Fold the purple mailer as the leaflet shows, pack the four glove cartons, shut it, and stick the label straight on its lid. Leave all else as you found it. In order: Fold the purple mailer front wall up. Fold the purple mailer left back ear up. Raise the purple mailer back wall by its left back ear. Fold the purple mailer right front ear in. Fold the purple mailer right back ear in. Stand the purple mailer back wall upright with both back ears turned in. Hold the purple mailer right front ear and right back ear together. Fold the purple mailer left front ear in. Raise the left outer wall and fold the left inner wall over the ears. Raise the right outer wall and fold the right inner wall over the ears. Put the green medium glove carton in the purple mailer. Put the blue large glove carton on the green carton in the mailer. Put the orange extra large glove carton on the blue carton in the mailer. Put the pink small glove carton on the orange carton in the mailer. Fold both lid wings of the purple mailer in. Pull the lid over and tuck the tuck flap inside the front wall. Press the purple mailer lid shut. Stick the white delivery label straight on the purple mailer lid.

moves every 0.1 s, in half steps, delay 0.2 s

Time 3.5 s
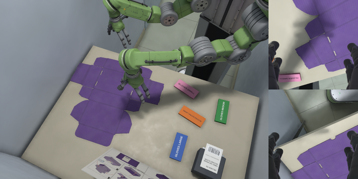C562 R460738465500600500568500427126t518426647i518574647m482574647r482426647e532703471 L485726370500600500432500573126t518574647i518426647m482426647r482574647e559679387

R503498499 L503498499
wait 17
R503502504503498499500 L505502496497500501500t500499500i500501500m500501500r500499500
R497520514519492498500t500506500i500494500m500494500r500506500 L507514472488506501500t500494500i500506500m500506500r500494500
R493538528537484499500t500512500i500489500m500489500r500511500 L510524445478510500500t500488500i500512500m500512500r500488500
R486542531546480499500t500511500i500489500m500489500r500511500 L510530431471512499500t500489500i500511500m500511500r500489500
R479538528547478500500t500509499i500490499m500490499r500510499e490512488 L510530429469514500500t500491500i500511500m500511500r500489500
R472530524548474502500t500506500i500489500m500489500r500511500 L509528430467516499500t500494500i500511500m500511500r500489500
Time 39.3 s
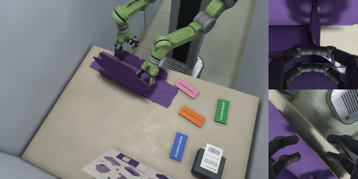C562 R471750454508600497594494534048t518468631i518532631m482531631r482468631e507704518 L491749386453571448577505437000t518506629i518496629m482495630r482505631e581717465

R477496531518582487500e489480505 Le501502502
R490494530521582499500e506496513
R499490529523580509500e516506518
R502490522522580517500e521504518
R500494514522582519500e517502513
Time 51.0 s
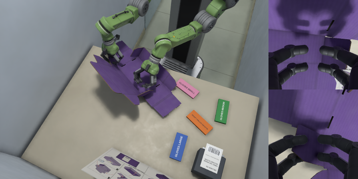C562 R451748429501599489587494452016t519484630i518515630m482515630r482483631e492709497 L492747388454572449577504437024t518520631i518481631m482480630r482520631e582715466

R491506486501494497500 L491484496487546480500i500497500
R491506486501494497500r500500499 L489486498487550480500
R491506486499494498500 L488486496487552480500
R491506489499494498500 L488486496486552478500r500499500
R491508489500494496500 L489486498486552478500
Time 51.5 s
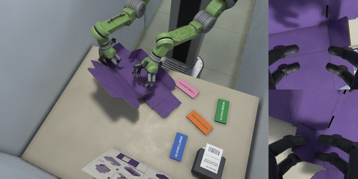C562 R448751424506599490590490457017t519483630i518516630m482516631r482483631e488707492 L490741389448575459550489414049t518533631i518468631m482468630r482533631e580713463

R491508486500494496500r500501500 L490490499488552477500
R490512485500492496500 L488494500488552477500
R488516481501492497500 L487496501487552480500
R487516480501492497500 L488500503487552480500
R487516480501490494500 L488500503486552478500
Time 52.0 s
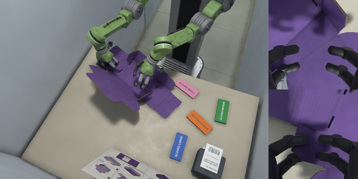C562 R446754420510599491592487462017t519483631i518516630m482516631r482482631e484706488 L486739388448582476500472404049t518532631i518468631m482467630r482532631e573708454

R487516480501490494500 L487502506486552478500
R487518480500492496500 L487500506487552480500
R491514486501494497500 L490500504489540483500
R498504494 L497498502495518492500
L502498503499504498500
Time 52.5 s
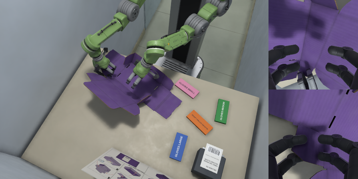C562 R442759414516598493594483470017t519483631i518516630m482516631r482482631e478701481 L482740389457589489449465421049t518532631i518468631m482467630r482532631e565703447

R504496502498500501500 L504498502
hold
Rt500498500i500502500m500502500r500499499 L505514497497500502500
Rt500493501i500508501m500508501r500494500 L510544489490500504500
Rt500488501i500513500m500514500r500488499 L515564486485502507500
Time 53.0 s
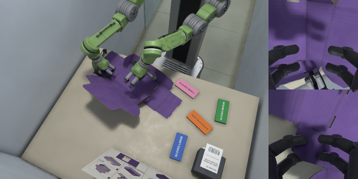C562 R441760413517598493594482471017t519483631i518516630m482516631r482482631e477701480 L482740390459591490441466427049t518532631i518468631m482467630r482532631e563702446

Rt500487500i500514500m500514499r500488499 L515566486484502508500
Rt500490500m500509499r500490499 L515566486484502508500
Rt499493500r500493499 L513562487485500507500
Rt499495500 L509554492489500505500
L505542497
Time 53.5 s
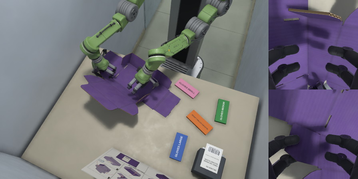C562 R441760413517598493594482471046t519469631i518530631m482530630r482469631e477701480 L484755386454587481442454432049t518532631i518468631m482467630r482532631e569712450

R497498507t500499500 L503532501
R492496514t500501500r500501500 L501520502
R485494521t500502500r500502500 L501510502
R478494528r500503500
R473494524493504500500t500502500r500503500 L501508502502500499500i500499500
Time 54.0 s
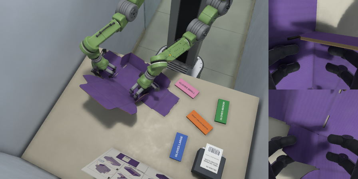C562 R440760415517598493594482471051t518465631i518532631m482531630r482464630e477701481 L485765384452585477443450435048t518532631i518468631m482467630r482532631e571716452

R474494512484512501500 L500508500505500497500
R474492500476518503500t500502500 L500510500508500495500
R476492492472524504500 L500510500510500494500i500498501
R479498485467526504500 L500510500512500493500
R484506479465526505500 L500510500512500490500i500497502
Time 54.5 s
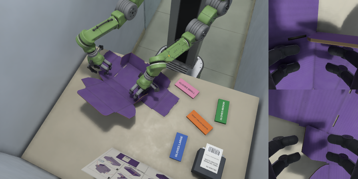C562 R433758418515597482592480466049t518467631i518532631m482531630r482468631e475705487 L485766384455587479442454433047t518533631i518469630m482467630r482532631e569715450

R489516476465526505500 L500510500512500490500
R490518473464526504500 L501510502512500490500
R493516481473520503500 L503510501512500493500
R497508492487510501500 Li500495503
hold
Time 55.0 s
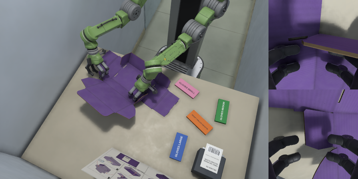C562 R428760411503587450583470452048t518468631i518532631m482531630r482468631e481715497 L485768384464593489438468429046t518533631i518470629m482467630r482532631e563709444

Li500495503
Li500494503
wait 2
R503498498 Li500493504
hold
Li500492504
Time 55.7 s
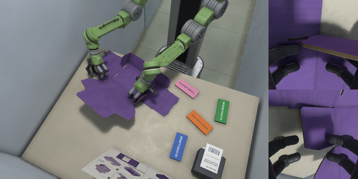C562 R428761410500584445581468450048t518468631i518532631m482531630r482468631e482717499 L485768384466594492437471428047t518533631i518470630m482467630r482532631e562708443

hold
hold
R518496495494500509500
R534492490486500516500
R537484495486502516500 Li500492503
R533476500490502511500
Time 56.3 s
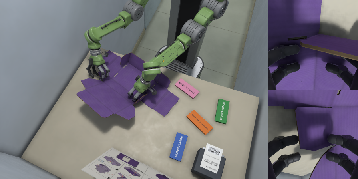C562 R430761409497582443582469451048t518468631i518532631m482531630r482468631e484718499 L485768383466594492437471428048t518533631i518469630m482467630r482532631e562708442

R531474504
R533472503499500503500
R535472499502502503500 Li500491504
R539474494505504504500t501500499
R541478486507508507500 Lt501500499
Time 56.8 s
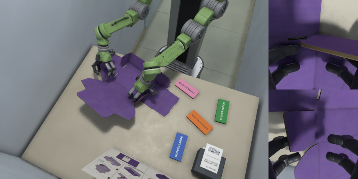C562 R438754409490578439583473452049t518468631i518532631m482531630r482468631e493723505 L485768383466594492437471428048t518532631i518469630m482467630r482532631e562708442

R542484476510508508500t501501499
R538494466516508506500
R533502458519510504500t500502499
R527510452520508502500
R521518451521506499500 Li500491503
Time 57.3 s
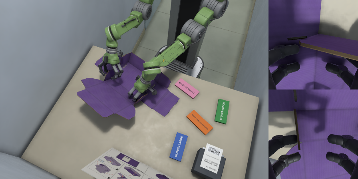C562 R448751403481583448581483444049t519467631i518532631m482531630r482468631e497721501 L485768383466594492437470428048t519532630i518468631m482467630r482532631e562708442

R517524452519506497500t500502500
R513532456518504495500
R510536463517504497500
R505534471513504499500t499501500
R504520483
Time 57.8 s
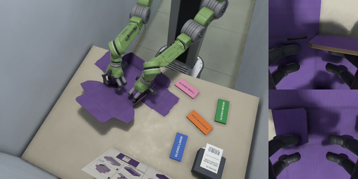C562 R453758391481592465577493437048t519469630i518532631m482531630r482468631e495713485 L485768383466594492437471428048t519532630i518468631m482467630r482532631e562708442

R502506496502500499500
Rt500500501
Rt500499501
hold
Rt500498501
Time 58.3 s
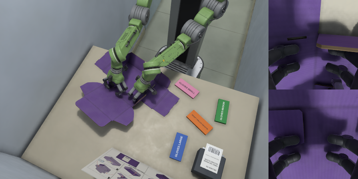C562 R453762388481594470577495436047t518469630i518532631m482531630r482468631e494709478 L485768383466594492437471428049t519532630i518468631m482467630r482532631e562708442

hold
R499500503t500498501
Rt500499501
hold
R500498500
hold
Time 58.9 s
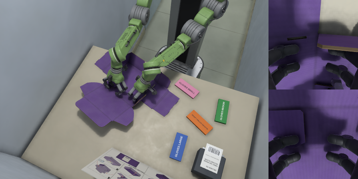C562 R453762388481593470577495436048t518468631i518532631m482531630r482468631e494709479 L485768383465593492437470428049t519532630i518468631m482467630r482532631e562708442

R500486512495500503500 L503508505t500495500i500503501m500506500r500495500
R499462536485498507500 Li500504500
R499448555484498508500t501500501 L504500507i500505500r500495500
R497446563489500505500 L503488508t500495500i500505501m500505500r500495500
R497450563497500499500t500501499 L500470507499498503500i500505500m500505500r500495500
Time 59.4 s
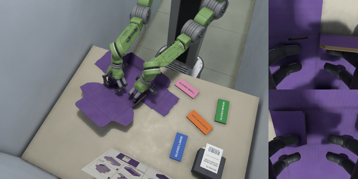C562 R453757393478591464577494437049t518468632i518532631m482531630r482468631e495712484 L485768384466594492437471428041t519528630i518471630m482472630r482528631e562708443

R496454564506500494500 L499456506501494502500i500505500m500505500r500495500
R495458560511500491500 L503448505506482506500t500498500i500505500m500505500r500495500
R494462554515500490500 L508442502510466512500t500498500i500505500m500505500r500495500
R495468548519500488500 L514438496511450517500t500497500i500505500m500505500r500495500
R499476543520500487500 L514438489515440519500t500497500i500505500m500505500r500495500
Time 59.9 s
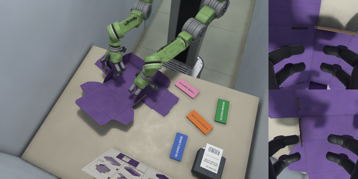C562 R452745409481592465577492437048t518468631i518532631m482531630r482468631e497715495 L485758385463593491446471421029t519523630i518478631m482479630r482521631e563706444

R509488544520500487500 L513444483517436523500t500496500i500505500m500505500r500495500
R523504547519502488500 L508450476517434523500t500496500i500505500m500505500r500495500
R532514551516502488500 L507458470517434523500t500496500i500505500m500505500r500495500
R535518549514500489500 L501464464517434523500t500496500i500505500m500505500r500495500
R530516540512500493500 L495476458517434523500t500496500i500505500m500505500r500495500
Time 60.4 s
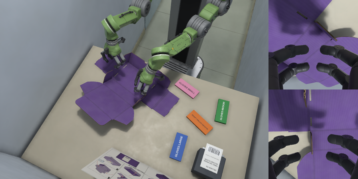C562 R455742422491598481576494435048t518468631i518532631m482531630r482468631e495709496 L488743380454586479503479402017t519518630i518485631m482486630r482513631e569705447

R521510525508500495500 L487490449516436521500t500496500i500505500m500505500r500495500
R510506512505500497500 L480506439516438521500t500496500i500505500m500505500r500495500
L473514432514440522500t500495500i500505500m500505500r500496500
R501500502 L478514447510454515500t500495500i500504500
L489504476504478507500t500495500
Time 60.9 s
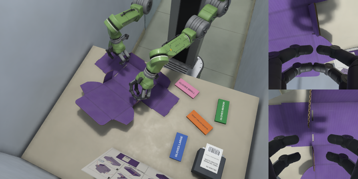C562 R460745429496599488575495435048t518468631i518532631m482531630r482468631e498709500 L484740365454581465561500421003t519512631i518493631m482493631r482507631e566702444

L499498498t500495500
Lt499498498i500504497m500505497r500495497
Li500505497r500494497
Lt500499498m500505497
hold
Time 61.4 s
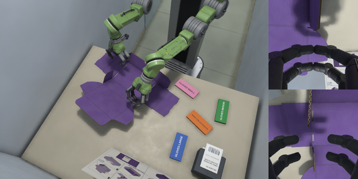C562 R460745429497599489575495435048t518468631i518532631m482531630r482468631e498709500 L482741360456581461572506431000t518507631i518494631m482494631r482506632e563701440

L500500500
L502500499
Lr500495497
Lm500504497
Lr500496497
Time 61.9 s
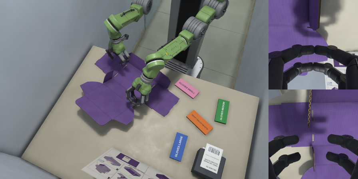C562 R460745429497599489575495435048t518468631i518532631m482531630r482468631e498709500 L482742359456581461572506431000t519508630i518495630m482494631r482506631e562700440

R501504502502500499500 L499500503i500503498
R501534502506500498500 L493510497m500504498
R501564502511500498500 L489520490502498499500
R499578503514500496500 L488526489503498498500t500499499m500503498
R499578503512500497500 L489526490r500497498
R499568503508500497500 L496526498
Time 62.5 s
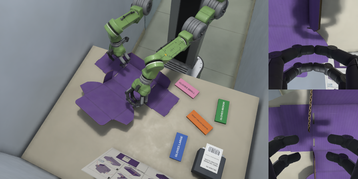C562 R460752430498600493575497434048t518468631i518532631m482531630r482468631e497711499 L480744359456581461572506431000t519508630i518495630m482494631r482506631e561700439

R502554503 L503524505500502500500
R502540503 L510520512m500503498
R502530503 L515514519
R501518502 L520504528497498502500r500497498
R503508501 L524496534495498503500
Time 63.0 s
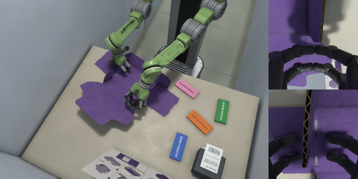C562 R460770430500600500575500434048t518468631i518532631m482531630r482468631e497715498 L480751358457582462572506431000t519508630i518495630m482494631r482506631e560701438

L526494541496500505500t500494496i500508495m500511493r500489493
Rt500499500i500500501m500501501 L527496542494502506500t500488492i500516488m500519486r500481486
R501508502 L530500543493500504500t500485489i500522483m500524481r500476481
Rr500500501 L531506545493500504500m500523482
Rt500500501 L532512546494500506500t500486490
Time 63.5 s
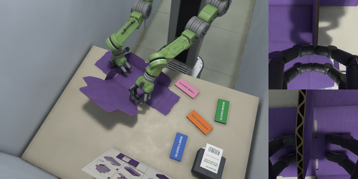C562 R460771430500600499575500434047t518468630i518532630m482531630r482468630e497716498 L485749367454578458572506431000t519507629i518497629m482495629r482505630e568708448

Rm500502501 L530518543496500505500m500523482
Ri500501502r500500502 L525524536495500503500m500524482r500476482
Rr500499502 L520526528495500503500t500485490
Rm500502501 L512522519
hold
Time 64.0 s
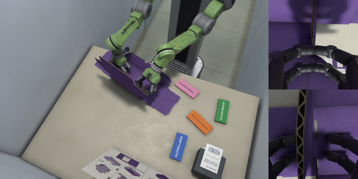C562 R460771430500600499575500434048t518468630i518532630m482531630r482468630e496716498 L493749377450573453572505431000t519507629i518497629m482495629r482505630e579714459

hold
R501496502498500501500t500502501i500498501m500498501r500502501 Lt499485490
R501482502496498500500t500504500i500495500m500495500r500505500
R500470500493498500500i500496500
R500466500493498500500t500504499i500494499m500495499r500505499
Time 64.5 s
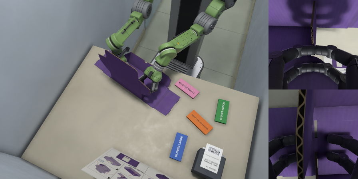C562 R460771430499600499575500434047t518468631i518531631m482532631r482468631e497716498 L494750379449572452572505431000t519506629i518497629m482495630r482505630e581715462

R501470502493498500500t500505500i500495500m500495500r500505500
R500472500494498502500i500495500m500495500r500505500
R502482499496498500500t500503500i500495500m500495500r500505500
R502490499t500502500i500495500m500495500r500505500
Rt500503500i500495500m500495500r500505500
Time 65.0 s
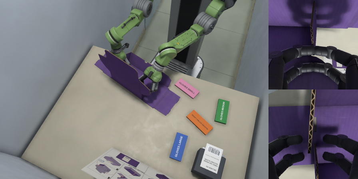C562 R460763430499600492577496436032t518475631i518524631m482524631r482476631e498715501 L494750379449572452572505431000t518506629i518497629m482495630r482505630e581715462

Rt500503500i500495500m500495500r500505500
Rt500504500i500495500m500495500r500505500
Rt500504500i500495500m500495500r500505500
Rt500504500i500495500m500495500r500505500 L501516502
Rt500504500i500495500m500495500r500505500
